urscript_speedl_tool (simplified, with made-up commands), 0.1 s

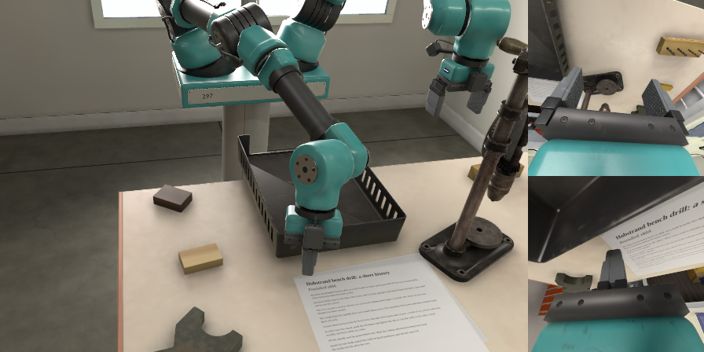R 115 608 587, -3 96 -28, 100 0 -8, 0. L 440 433 904, 0 100 0, 97 0 26, 94. Camera 660, 3 58 82, 100 -6 0

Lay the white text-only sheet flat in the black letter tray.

right: speedl(in_tool([-0.001, -0.003, 0.052, 0.00, 0.00, 0.00]), a=5)
right: rq_move(255)
left: speedl(in_tool([0.000, 0.000, 0.000, 0.00, 0.00, 0.00]), a=5)
left: rq_move(0)
